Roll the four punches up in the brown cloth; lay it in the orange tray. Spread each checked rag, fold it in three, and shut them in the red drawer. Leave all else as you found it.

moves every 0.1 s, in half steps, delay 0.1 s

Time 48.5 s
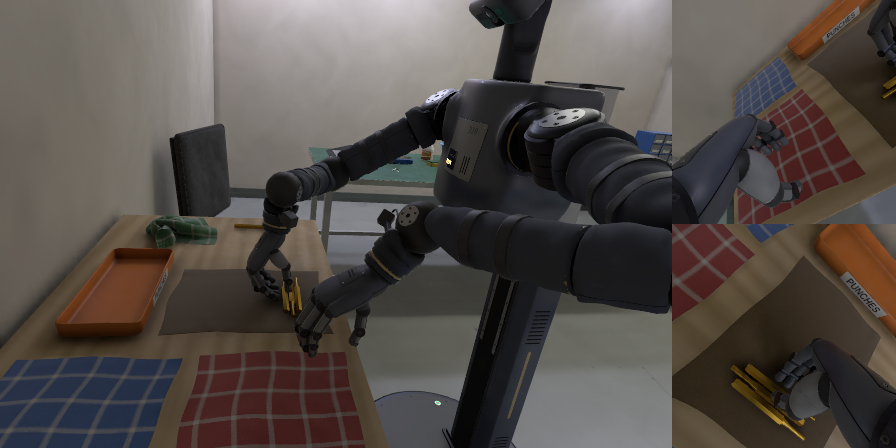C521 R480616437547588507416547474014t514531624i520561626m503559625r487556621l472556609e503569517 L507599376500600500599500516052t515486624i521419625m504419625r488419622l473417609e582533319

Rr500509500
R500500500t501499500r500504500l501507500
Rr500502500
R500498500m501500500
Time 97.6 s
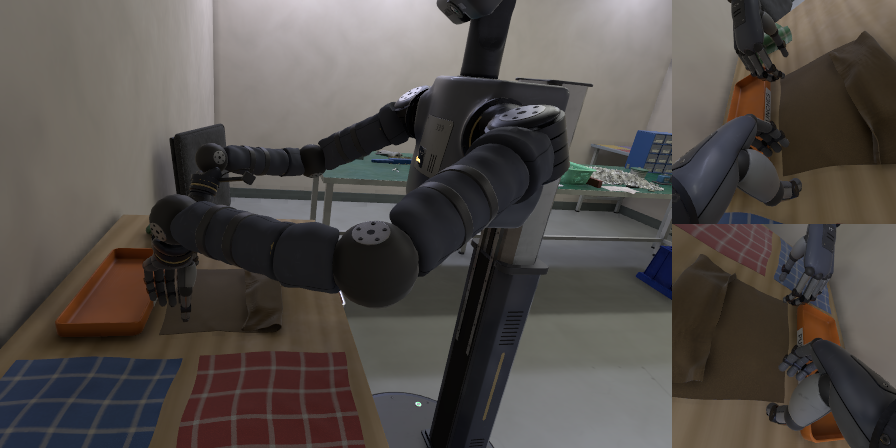C521 R430609459501600507481507402047t515516624i521578625m504578625r488579622l472580609e488565534 L439609405503600493548493413047t515484624i521422625m504422626r488422622l472420609e514551346

R500512500492478500500 L498512504508522504500
R498514500492480500500 L496514504508520502500
R496514498492482500500 L496514502506518502500
R496514498492482500500 L496516502506518502500
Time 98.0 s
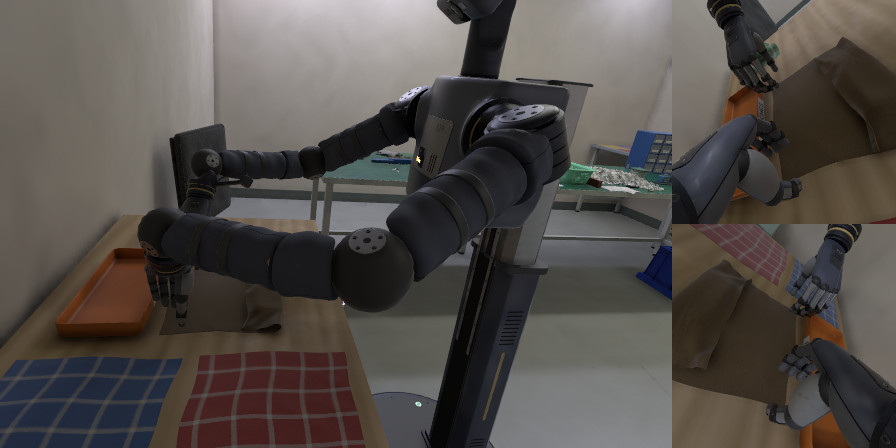C521 R429612458500600501497501400047t515516624i521578625m504578625r488579622l472580609e488566532 L438611405500600499534499406047t515484624i521422625m504422626r488422622l472420609e514554349

R496514498494482500500 L496514502506518502500e490504516
R498510500 L498508500
L498502500502502500500
hold
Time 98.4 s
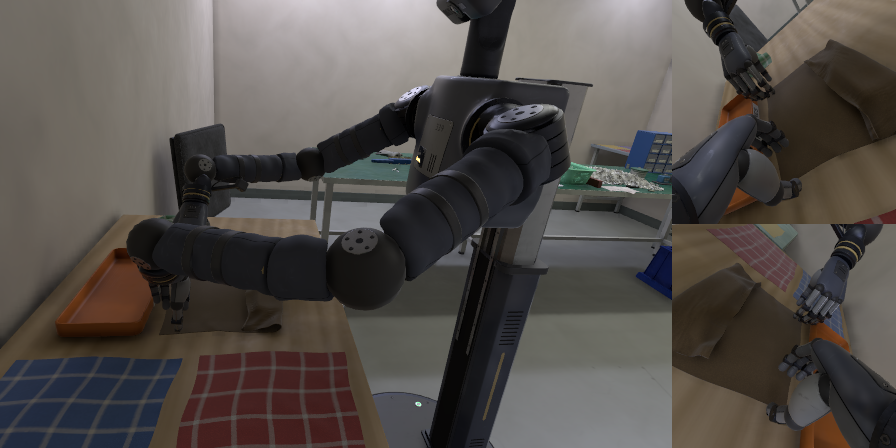C521 R429614458500600497507497400047t515516624i521578625m504578625r488579622l472580609e487567529 L437614406499600502525503403047t515484624i521422625m504422626r488422622l472420609e512555351

hold
R498508502 L500508500
R496516504 L498516502498502500500
R496518504 L496516502
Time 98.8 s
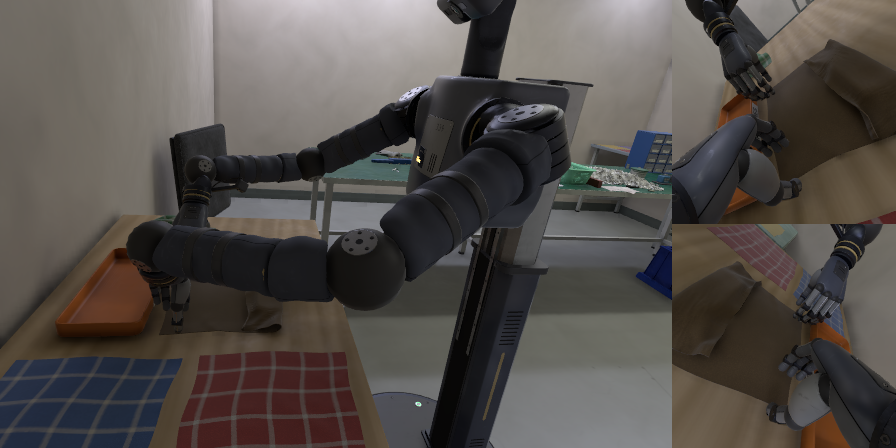C521 R429615458500600498507498400047t515516624i521578625m504578625r488579622l472580609e487567529 L437615406499600503524503403047t515484624i521422625m504422626r488422622l472420609e512555352

R498514502 L498512500
R500510500 L500510500
R502506500 L500508500
hold
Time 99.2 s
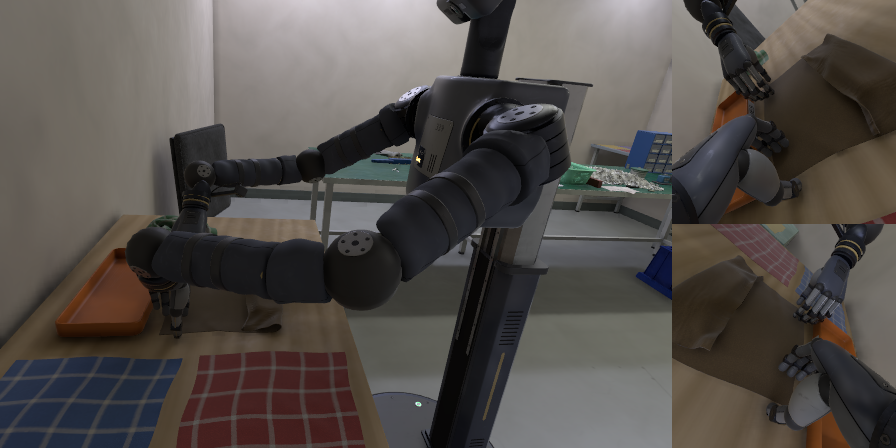C521 R428618458500600497507497400047t515516624i521578625m504578625r488579622l472580609e487568528 L436618406499600502524502403047t515484624i521422625m504422626r488422622l472420609e512557353

hold
R500502498498498500500t500505500i500496500m500495500r500496500l500495500 L500500504t500495500i500504500m500505499r500505500l500504500
R500502494i500495500r500495500l500494500 L500500506i500505500m500506499l500505500
R500502492i500495500m500495500r500495500l500494500 L500500506502500500500t500495500i500505500m500505500r500506500l500505500
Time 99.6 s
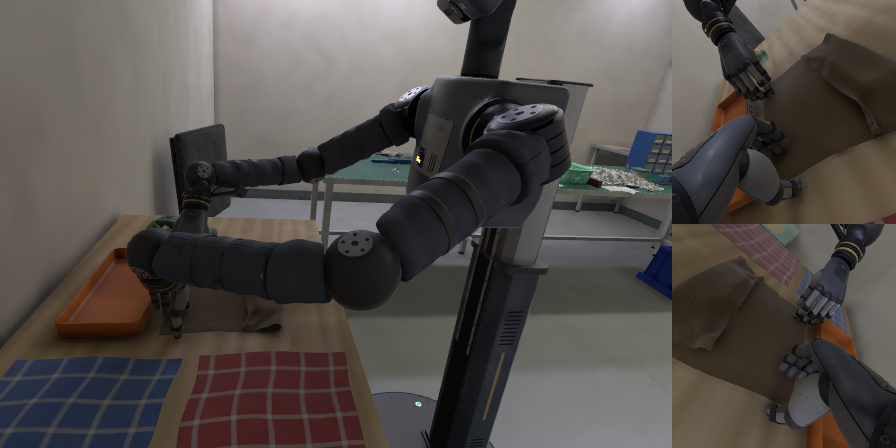C521 R428618458500600497507497400045t515516624i521576625m504576625r488577622l472577609e488568528 L436618406499600502524502403043t515482624i521424625m504424625r488424622l472422609e512557354

R500502494t500505500i500495500m500495500r500495500l500494500 L498502504t500496500i500505500m500504500r500506500l500505500
R500502494i500495500m500495500r500495500l500494500 L498502504t500496500i500505500m500504500r500506500l500505500
R500502492498500500500t500504500i500495500m500495500r500495500l500495500 L498502506i500505500m500505500r500506500l500505500
R500502492t500505500i500495500m500495500r500495500l500495500 L498502506t500495500i500505500m500505500r500506500l500505500
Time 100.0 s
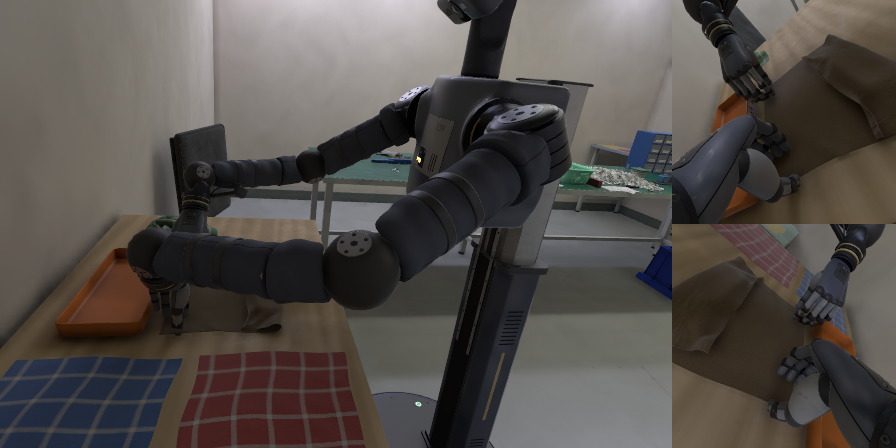C521 R428618457500600497508497400034t515520624i521570625m504569625r488570622l472570609e487568527 L436618408499600503524503403033t515478624i521430625m504430625r488431622l472428609e511557354

R500502494t500505500i500495500m500495500r500495500l500495500 L498502506502500500500t500495500i500505500m500505500r500506500l500505500
R500502494498500500500t500506500i500495500m500495500r500495500l500495500 L498502506t500495500i500505500m500505500r500506500l501505500
R500502492t500506500i500495500m500494500r500495500l500495500 L498502506502500500500t499495500i500505500m500505500r500506500l501505500
R500504494498500500500t500506500i500495500m500494500r500495500l500495500 L498502506t500494500i500505500m500505500r500506500l500505500
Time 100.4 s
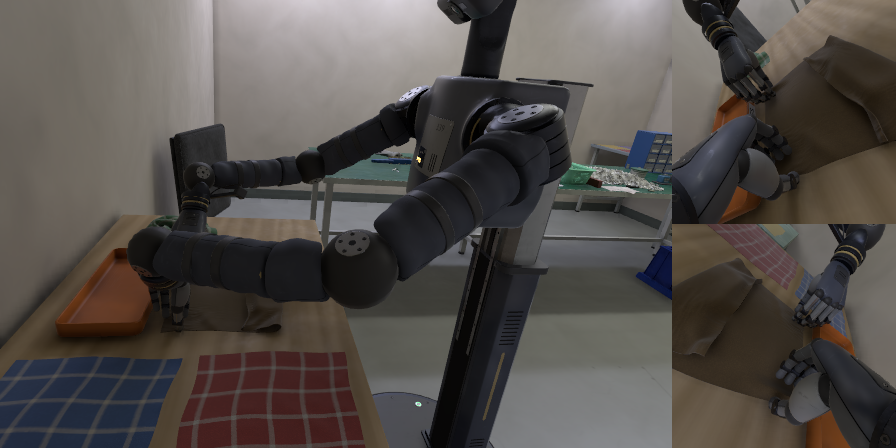C521 R428618455500600496508496400024t515524625i521564625m504563626r488564622l472564609e487568526 L436618409499600504524504403023t515475625i521436625m504436625r488439622l472435609e511557355

R500504494t500506500i500495500m500494500r500495500l501495500 L498502506502500500500t500494500i500505500m500505500r500506499l500505500
R500504494496502500500t500507500i500495500m500494500r500495500l501495500 L498502506t500494500i500505500m500505500r500506499l500505500
R500504494t500507500i500495500m500494500r500495500l500495500 L498502506504500502500t500493500i500505500m500505500r500506500l500505500
R500504494t500508500i500494500m500494500r500495500l500495500 L498502506t500493499i500505500m500505500l500505500
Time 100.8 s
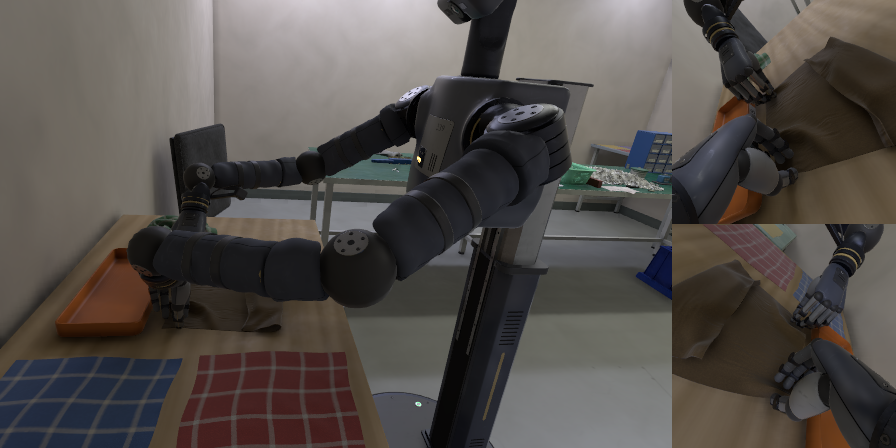C521 R428618454500600494507494400012t515529625i521558626m504556626r488558622l473558609e487568526 L435618410499600504524505403011t515469625i521442626m504442625r488446621l472441609e510557356

R500504492t500508500i500494500m500494500r500495500l500495500 L498504506t500493499i500506500m500505500r500505500l500505500
R500504494t500508499i500494499m500494499r500495500l500495500 L498502506t500493500i500506500m500505500r500505500l500505500
R500504496t500509499i500494499r500495500l500495500 L500502506i500506499m500505500l500505500
Rt500509499i500495499r500495500 L500502504t500494500i500506499m500505500l500505500
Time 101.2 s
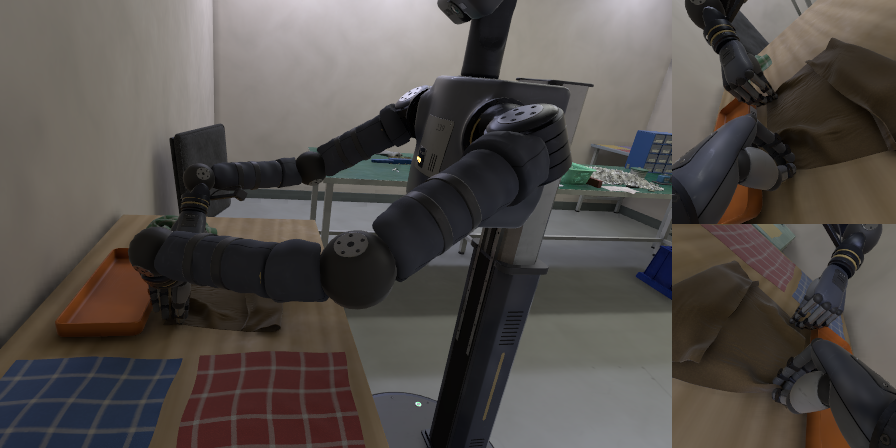C521 R429618453500600494507494400000t515536625i521551626m503549626r488552622l472551609e487569525 L435618411498600506524506403000t515462625i521449626m504448625r488452622l472447609e511558356

R500504498m501498500r500496500 Lt500492499m500504500
Rt501508497m501497499 Lt500492499
Rt501514495i499493497m501495498 Lt500493498
Rt502519493i498490496m501493497 Lt501488496i499506498m500503498
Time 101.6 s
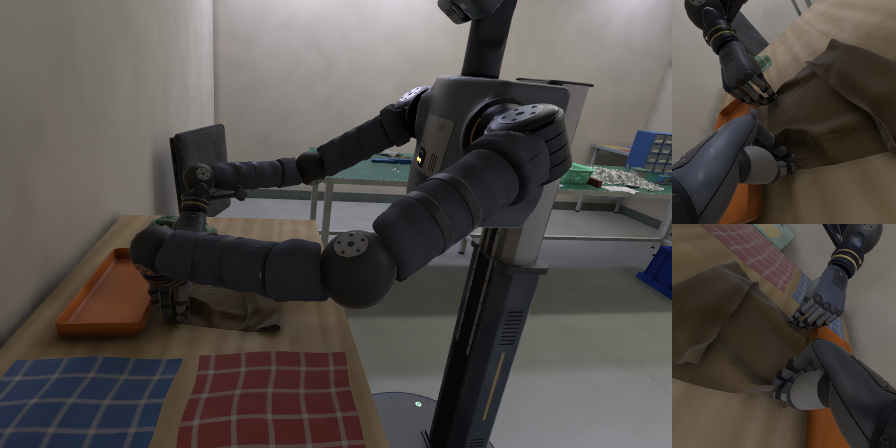C521 R429618453500600494507494400000t515537626i522551626m504549626r488548622l472549609e487569525 L435618412498600506524506403000t515461626i522451625m504452626r488453622l472451609e511558356

Rt502520493i498490496 Lt502482493i498509496m500505497
Lt502481493i498510496
Rm500494497
Rt502520493
hold
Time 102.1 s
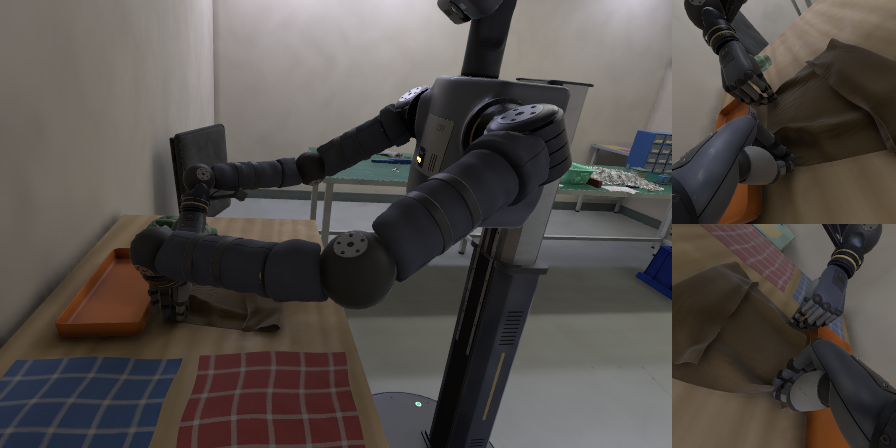C521 R429618453500600494507494400000t515538625i521551626m504548626r488547622l472549609e487569525 L435618412498600506524506403000t514458625i520450625m504453625r488453622l472451609e511558356

L498502498
L498502492
L500502486498500498500
L502502482
L502500482498500500500
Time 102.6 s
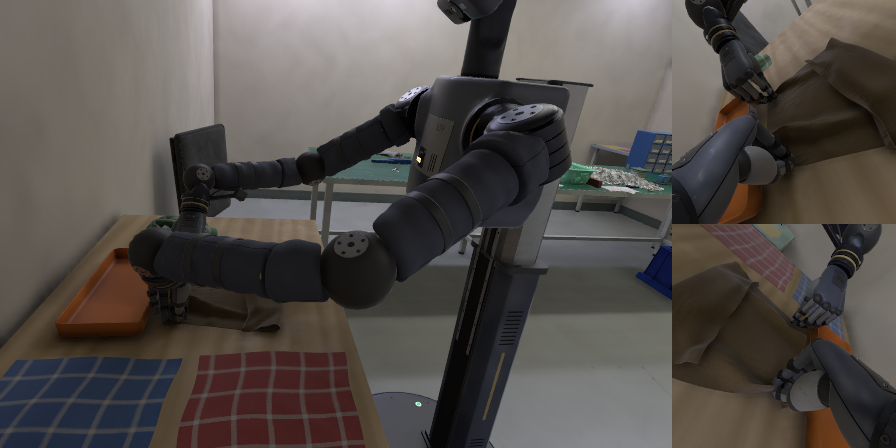C521 R429618453500600494507494400000t515538625i521551626m504548626r488547622l472549609e487569525 L435618410499600505524505403000t513457625i520450625m504453625r488453622l472451609e511558356

L502500484
L502500484498500500500
L502500484
L500500484
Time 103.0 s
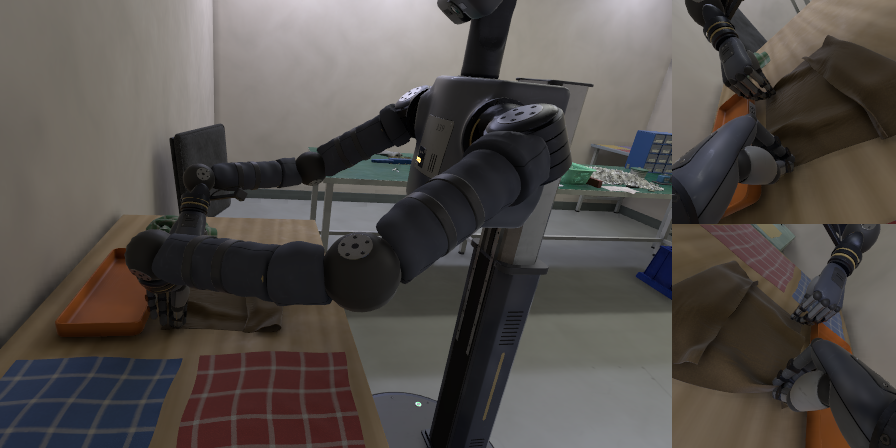C521 R429618453500600494507494400000t515538625i521551626m504548626r488547622l472549609e487569525 L436618407499600504524504403000t514458625i520450625m504453625r488453622l472451609e512558354

L500500490
hold
hold
L500494500t503484494
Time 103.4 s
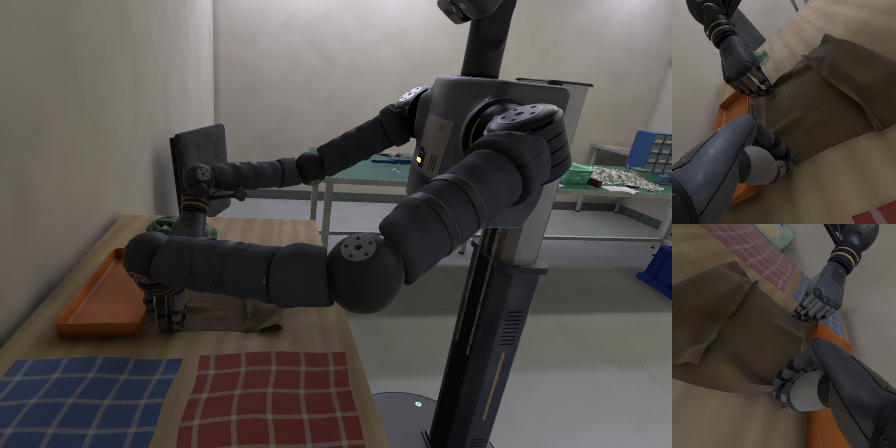C521 R429618453500600494507494400000t515538625i521551626m504548626r488547622l472549609e487569525 L436618404499600504524504403000t514458625i520450625m504453625r488453622l472451609e512557353

L500488500t502492497i500502499m500497500r499493501l499494501
L498486500498500500500t501511500i501486502m499479503r499480502l498484502
L498490500t501524500i501476501m499470502r499475500l500472500
L500494500i501474500m500475500r500475500l501478499
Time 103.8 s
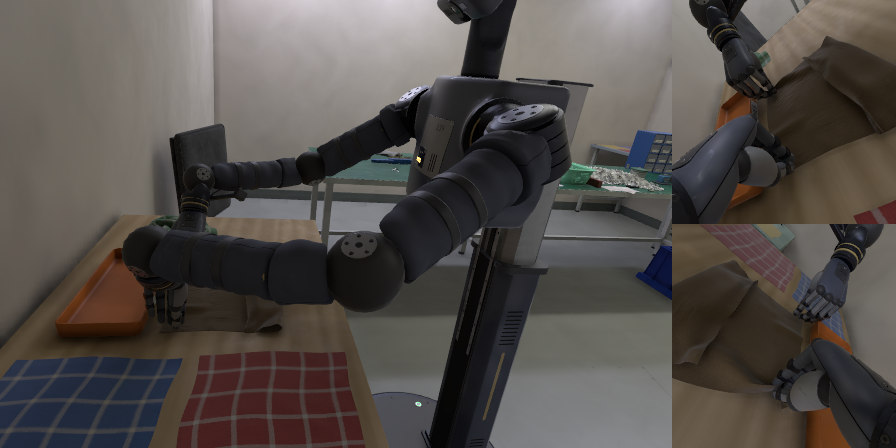C521 R429618453500600494507494400000t515538625i521551626m504548626r488547622l472549609e487569525 L436615404499600503524503403002t514462625i521447626m503442627r487441623l470441611e512557353

Lt500518500i500482498m501487498r501487498
L500498500t500508499i500491498m501495498r501493499l501493499
hold
L500500502r500498500
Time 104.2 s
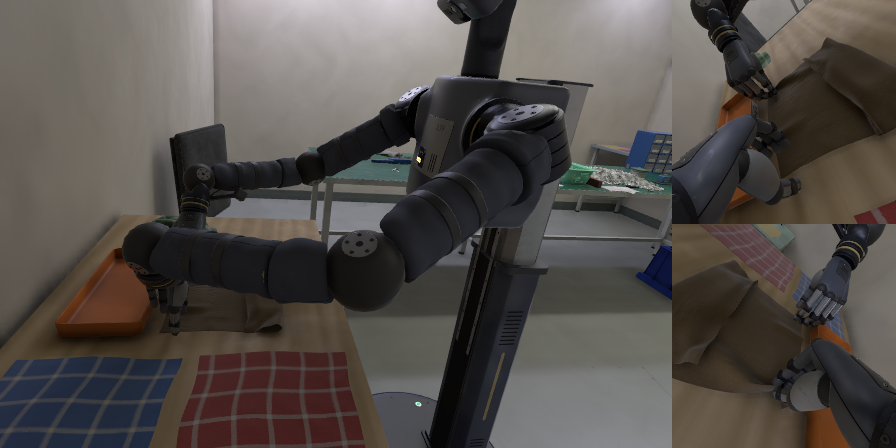C521 R429618453500600494507494400000t515538625i521551626m504548626r488547622l472549609e487569525 L436615404499600503524503403044t515483625i521424626m504423626r487423622l472423610e512556352

Li500499500
L500500504
hold
L498500504
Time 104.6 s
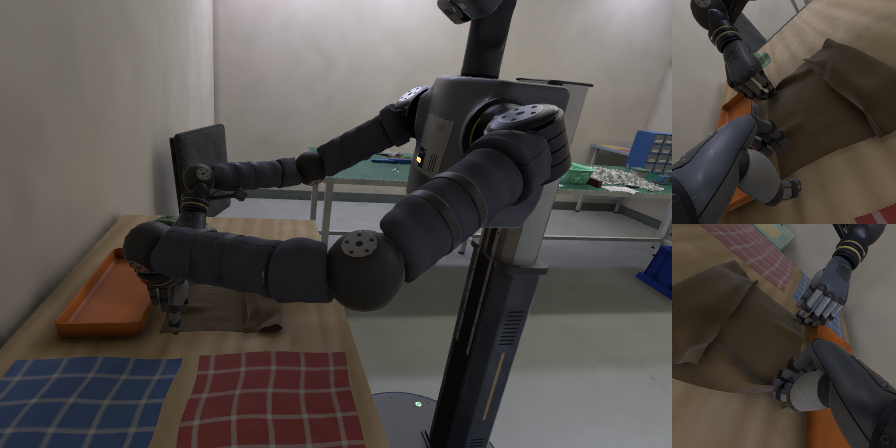C521 R429618453500600494507494400000t515538625i521551626m504548626r488547622l472549609e487569525 L437615405499600503524503403046t515484624i521422625m504422625r487422622l472420609e512556352

L498500504498500500500
L500500504
L500500504
L500500506
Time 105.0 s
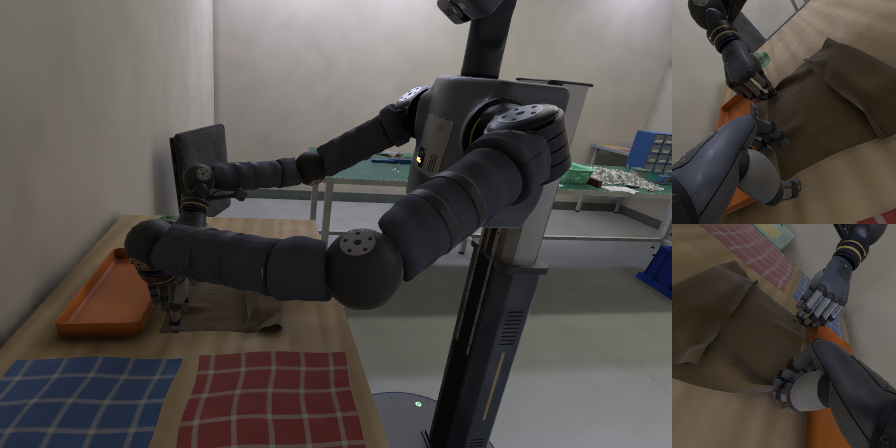C521 R429618453500600494507494400000t515538625i521551626m504548626r488547622l472549609e487569525 L436615406499600502524502403046t515484624i521422625m504422625r487422622l472420609e512556353

L500500506498500498500
hold
hold
hold
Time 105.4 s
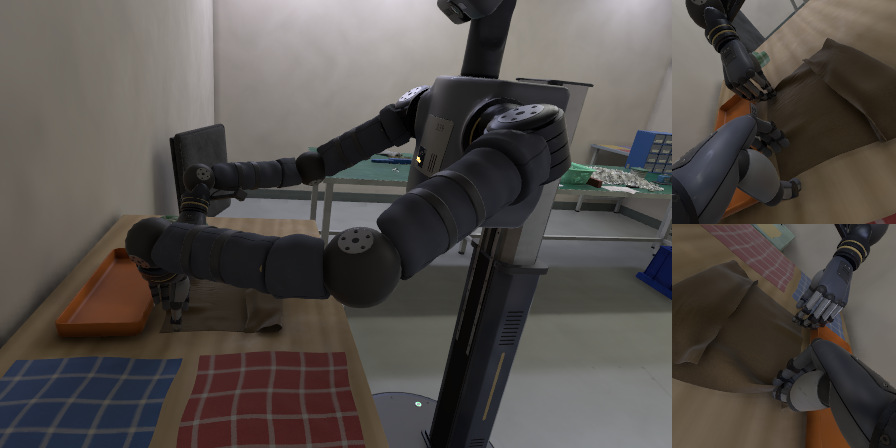C521 R429618453500600494507494400000t515538625i521551626m504548626r488547622l472549609e487569525 L437615406500600501524501403046t515484624i521422625m504422625r487422622l472420609e511556353

L498506506e496496502
L498512510
L498514508498500500500
L498512502
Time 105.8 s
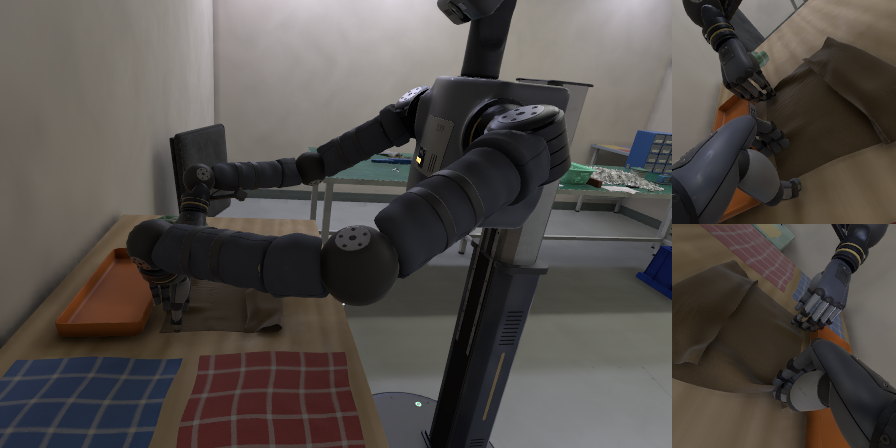C521 R429618453500600494507494400000t515538625i521551626m504548626r488547622l472549609e487569525 L436616408500600501524501403046t515484624i521422625m504422625r487422622l472420609e511555354

L500510500
L500508500
hold
hold
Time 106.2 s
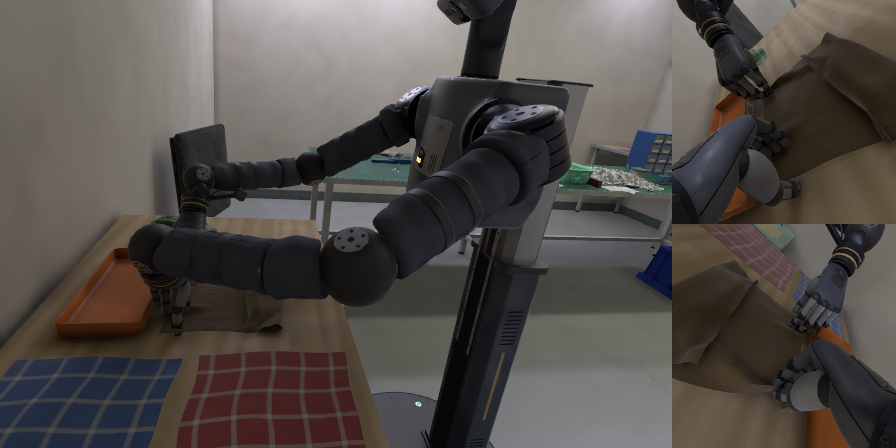C521 R429618453500600494507494400000t515538625i521551626m504548626r488547622l472549609e487569525 L436618408500600500524500403046t515484624i521422625m504422625r487422622l472420609e510556355

L500502502t500496500i500504500m500504500r500504500l500504500
L498502504t500495500i500505500m500505500r500505500
L498502506i500505500r500505500l500505500
L498502506t500496500i500505500m500504500r500505500l500505500
L498502506t500497500i500505500m500504500r500505500l500505500
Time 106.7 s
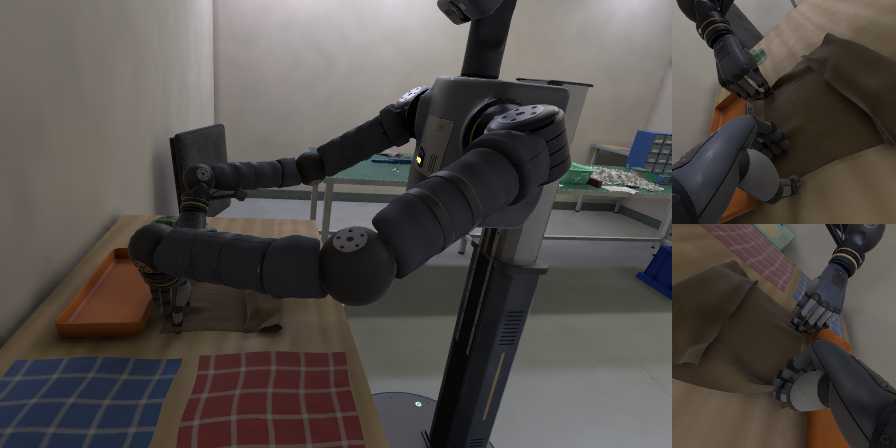C521 R429618453500600494507494400000t515538625i521551626m504548626r488547622l472549609e487569525 L436618409500600500524500403038t515480624i521426625m504426625r487426622l472424609e510556356

L498502506t500497500i500505500m500504500r500505500l500505500
L498502506t500497500i500505500m500504500r500506500l500505500
L498502504t500496500i500505500m500504500r500506500l501505500
L498502504t500496500i500505500m500504500r500506500l501505500
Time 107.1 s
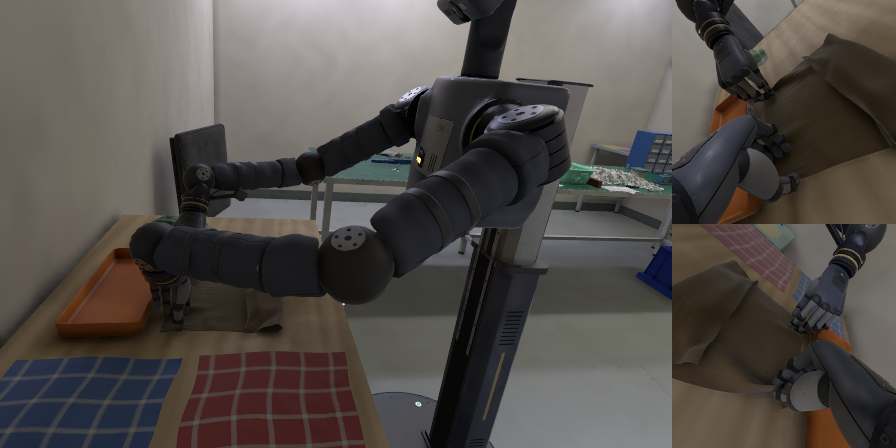C521 R429618453500600494507494400000t515538625i521551626m504548626r488547622l472549609e487569525 L436618410500600500524500403030t515477624i521432625m504431625r487432622l472430609e510557356

L498502506t500496500i500505500m500504500r500506500l500506500
L498502506t500496500i500505500m500504500r500506500l500505500
L498502504t500496500i500505500m500504500r500506500l500505500
L498502504502500500500t500495500i500506500m500504500r500506500l500506500
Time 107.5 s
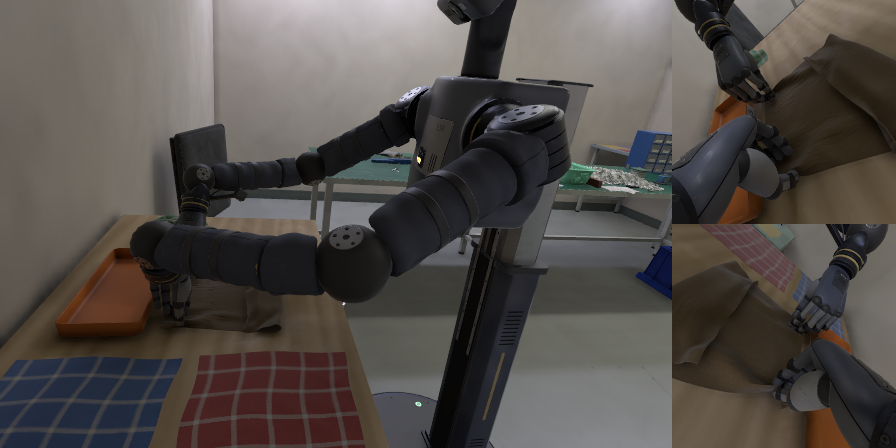C521 R429618453500600494507494400000t515538625i521551626m504548626r488547622l472549609e487569525 L435618411500600500524500403021t515473624i521437626m504436625r487440622l472437609e509557357

L498502506t500495500i500506500m500504501r500506500l500505500
L498502506t500495500i500506500m500504501r500506500l500506500
L498502506t500495500i500507499m500505500r500506500l500506500
L498502506t500494500i500507499m500506500r500506499l500506500
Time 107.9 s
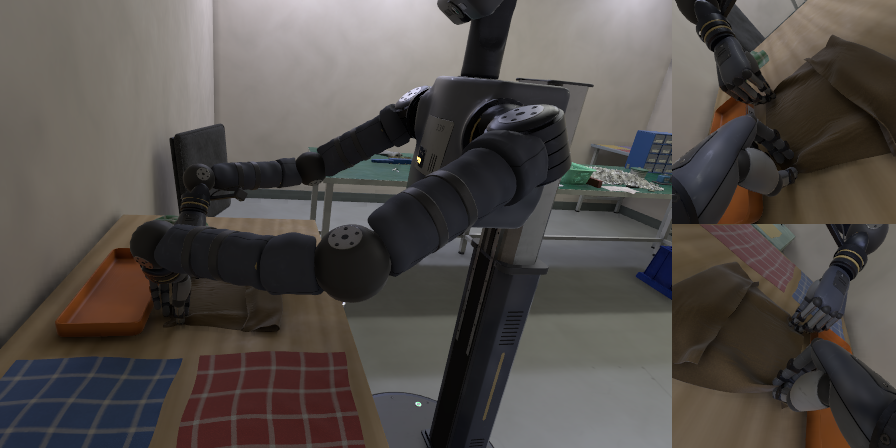C521 R429618453500600494507494400000t515538625i521551626m504548626r488547622l472549609e487569525 L435618413500600501524501403011t515468625i521443626m504441626r487447622l472443609e509557358

Lt500494500i500506499m500505500l500506500
L500502504t500494500i500505499m500505500
Lt500493500i500505499m500505500
Lt500492500m500506500
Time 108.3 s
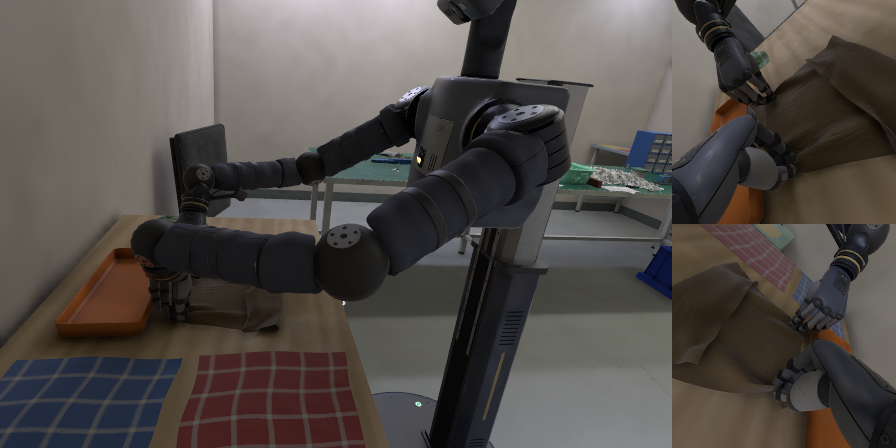C521 R429618453500600494507494400000t515538625i521551626m504548626r488547622l472549609e487569525 L435618413500600501524501403001t515464625i521449626m504447626r487453621l472451610e508557358

Lt501493498i499503499m500502499
Lt501487496i499507498m500503498
Lt502480493i498510496m500505497
Lt503480493i499511496
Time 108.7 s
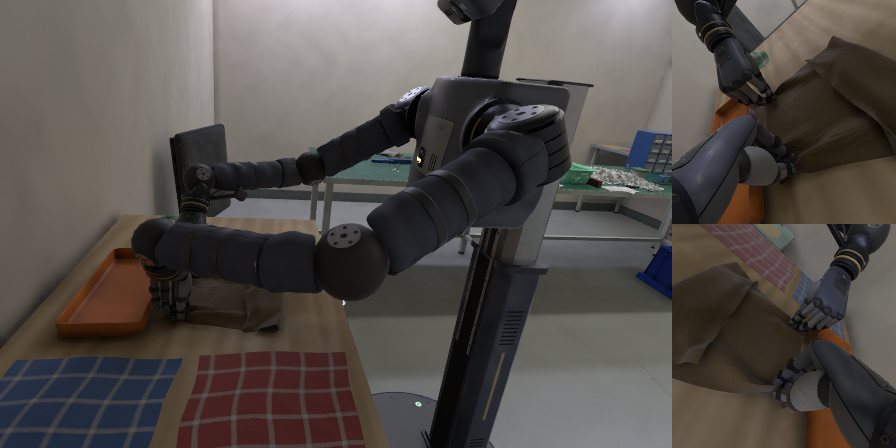C521 R429618453500600494507494400000t515538625i521551626m504548626r488547622l472549609e487569525 L435618414500600501524501403000t514462626i521450626m504450625r487453621l472451610e508557358

hold
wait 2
Li497508497
hold
R500498500 L500496498
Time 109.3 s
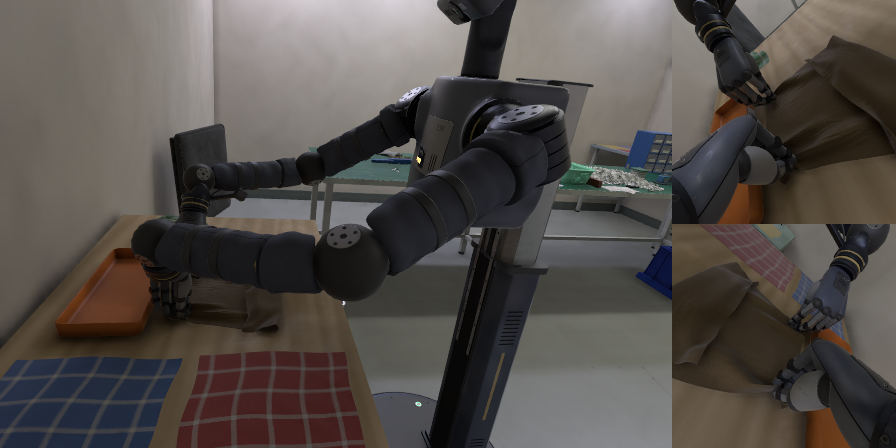C521 R429618453500600494507494400000t515538625i521551626m504548626r488547622l472549609e487569525 L435618414500600501524501403000t513456624i522452625m503452625r487453621l472451610e508557358

R502492500504500500500 L502490498
R502486500 L502486500
R502482500504500500500 L502484500
R502482502504500500500 L504482500498500500500m501504498
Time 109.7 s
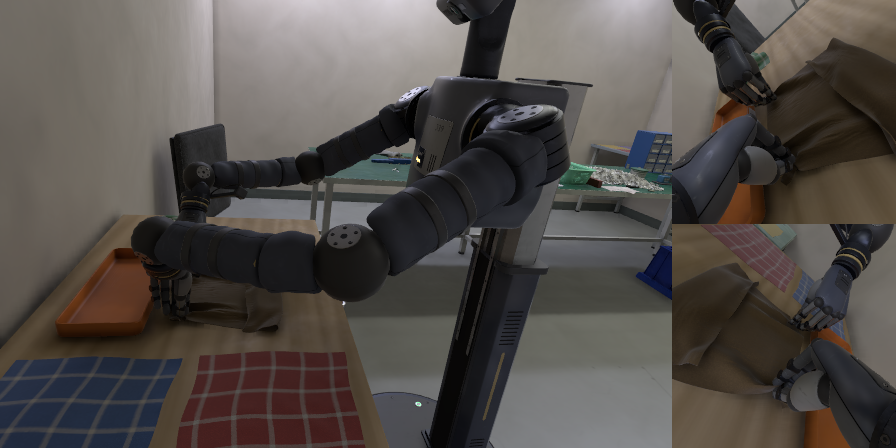C521 R429616453500600496507496400000t515538625i521551626m504549626r488547622l472549609e487568526 L435616413500600501524501403000t513456624i521451625m503452625r487453621l472451610e509556357

R502484500504500500500 L504484500
R504486500504500500500 L502486500
R502488500504500500500 L502486500
R502492502 L502490500
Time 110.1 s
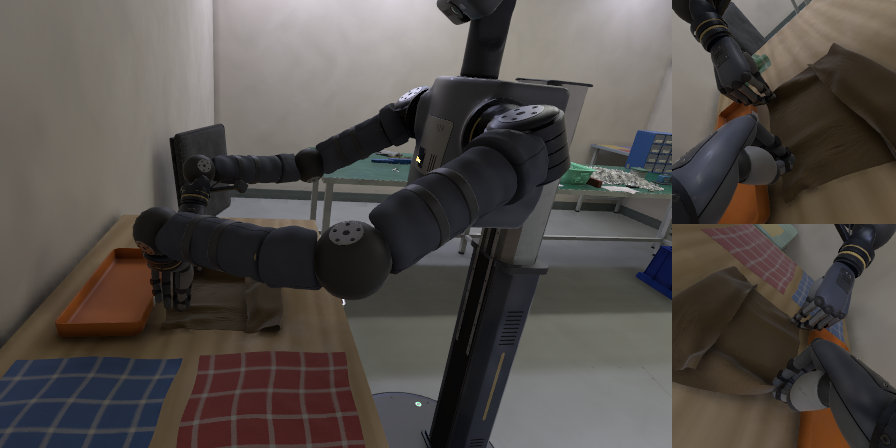C521 R429613453500600499507499400000t515538625i521551626m504549626r488547622l472549609e486567526 L436613413500600500524500403000t513456624i521451625m504451625r487453621l472451610e509555356

Lt502499500i500500499m500498500r500496500l501496500
R500500500 Lt501501500i501499500
hold
Lt501498499
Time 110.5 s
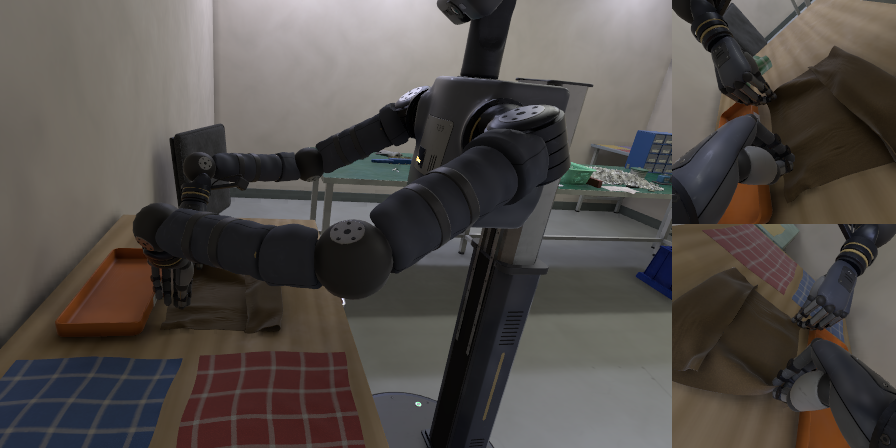C521 R430612453500600500507500400000t515538625i521551626m504549626r488547622l472549609e486566526 L436612413500600500524500403000t513457624i521449626m504450626r487450621l473449609e509554356

Li500502499
Lt501497498
Lm500501499
Lt501497499
Lt501498500i500501500m500499500r500499501l499499500
L500500498t500510502i501490502m500489502r500489502l498489502
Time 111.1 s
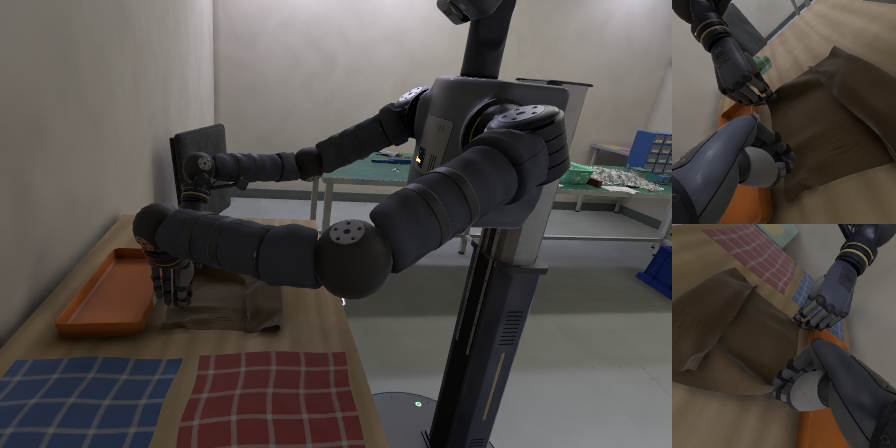C521 R430612453500600500507500400000t515538625i521551626m504549626r488547622l472549609e486566526 L436612413500600500524500403000t514457623i522448625m504450625r487449621l473447610e509554356

L500500496t500527502i501474502m499476502r500478502l497477502
L500500496t500535501i501464501m500467501r500469500l500470500
L500500496t501528499i499475499m500476499r501478499l501479499
L500500496m501487498l501487498
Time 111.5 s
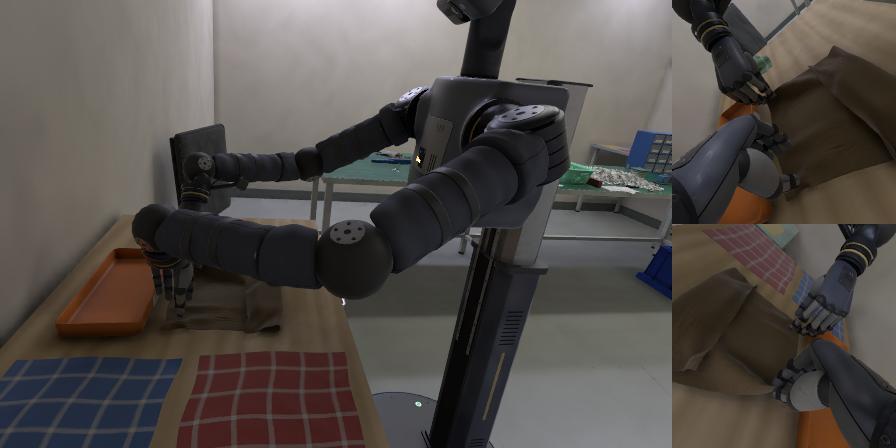C521 R430612453500600500507500400000t515538625i521551626m504549626r488547622l472549609e486566526 L436612413500600500524500403048t514484626i523419628m503422627r487423623l471421611e509554355

L500500496i498498498m501495499r500493499l501493498
L500500496t500501500
hold
L500500498
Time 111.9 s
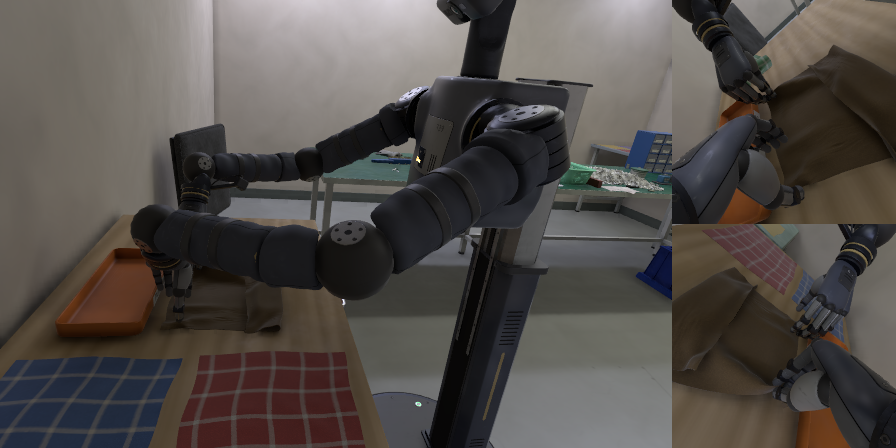C521 R430612453500600500507500400000t515538625i521551626m504549626r488547622l472549609e486566526 L436612412500600500524500403064t515493624i521414626m504414626r488414622l472412609e509554355

L500500498
L500500496
hold
L500502498502500500500
hold
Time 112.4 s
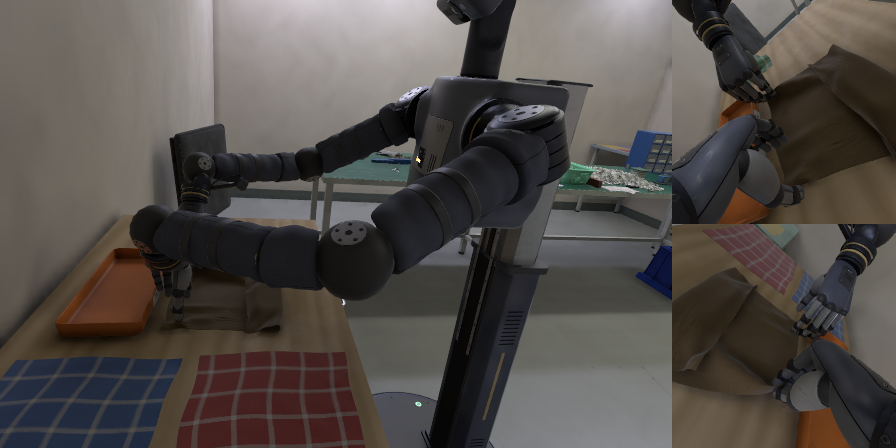C521 R430612453500600500507500400000t515538625i521551626m504549626r488547622l472549609e486566526 L436612411500600500524500403064t515493625i521414625m504414626r487413622l472411609e509554355

hold
L500502500
L500506500
L500510500
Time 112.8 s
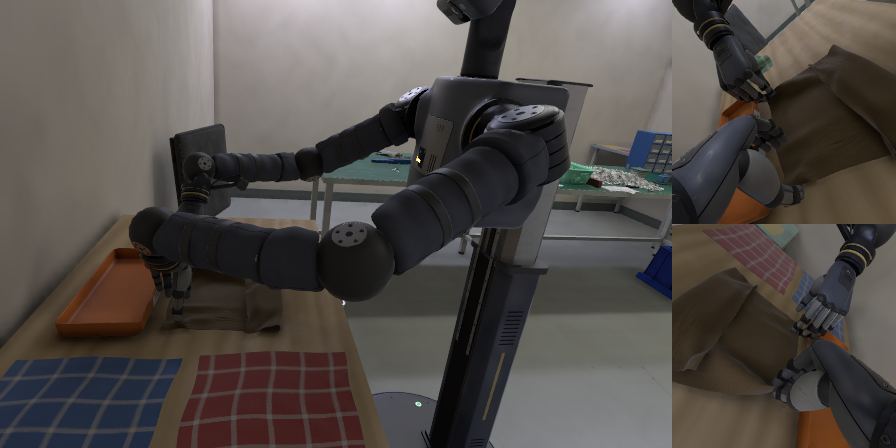C521 R430612453500600500507500400000t515538625i521551626m504549626r488547622l472549609e486566526 L436612411500600501524501403064t515493625i521414625m504414626r487413622l472411609e510555355

L500514500
L502516502
L502516502
L500514500
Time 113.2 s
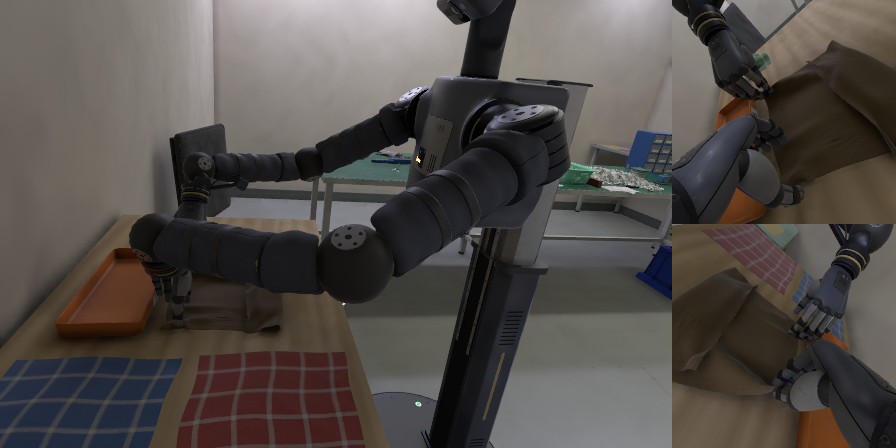C521 R430612453500600500507500400000t515538625i521551626m504549626r488547622l472549609e486566526 L436615411500600501524501403064t515493625i521414625m504414626r487413622l472411609e510556356

L500510500
L500508500
L500506500
L500504500
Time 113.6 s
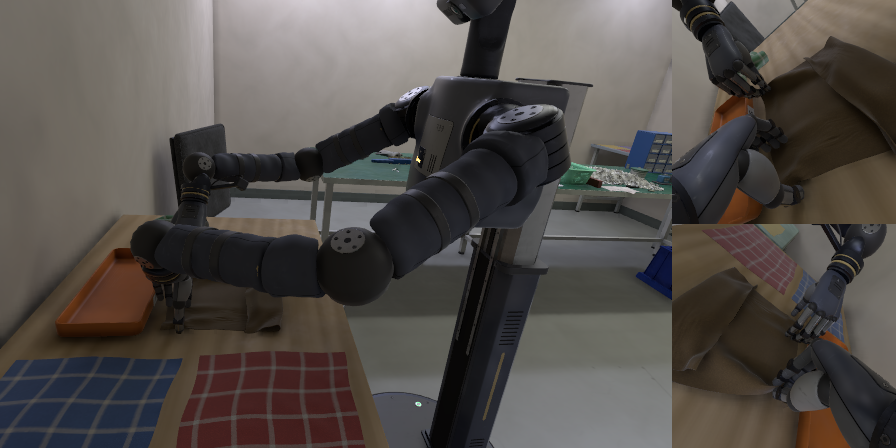C521 R430612453500600500507500400000t515538625i521551626m504549626r488547622l472549609e486566526 L436618411500600501524501403064t515493625i521414625m504414626r487413622l472411609e510557357

hold
hold
L500502502t500494500i500506500m500506500r500506500l501507500
L500502504t500488500i500512500m500512500r500512500l501513500
L498502504i500512500m500512500r500512500l500512500
